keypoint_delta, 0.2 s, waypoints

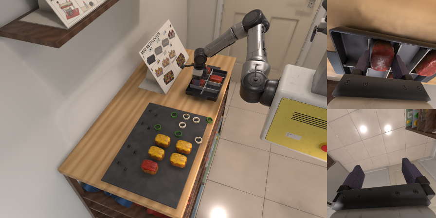R 801 693 1138, 0 100 0, -88 0 47, 94. L 168 949 1159, 0 100 0, 40 0 92, 56. Base. Camera 992, -3 72 70, 100 5 0

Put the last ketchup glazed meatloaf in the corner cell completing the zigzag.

R500500500 L500490500500500500500500500 B500500500
